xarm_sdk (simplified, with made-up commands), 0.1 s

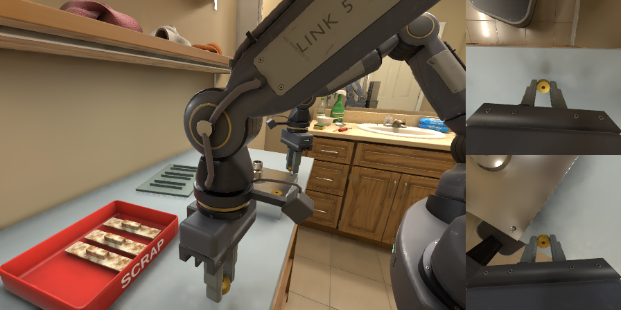R 479 -24 47, 0 0 -100, 84 -54 0, 24. L 346 429 39, 1 0 -100, -25 97 0, 24. Base. Camera 185 593 301, 63 -71 -31, -74 -68 3
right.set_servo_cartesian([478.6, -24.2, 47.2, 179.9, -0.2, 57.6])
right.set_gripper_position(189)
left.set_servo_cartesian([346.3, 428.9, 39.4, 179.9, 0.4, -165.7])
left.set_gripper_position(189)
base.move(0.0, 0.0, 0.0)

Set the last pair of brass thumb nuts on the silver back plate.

right.set_servo_cartesian([475.3, -15.3, 60.1, 180.0, -0.1, 84.1])
right.set_gripper_position(138)
left.set_servo_cartesian([386.1, 392.7, 49.3, 180.4, 0.1, -139.9])
left.set_gripper_position(143)
base.move(0.0, 0.1, 0.0)
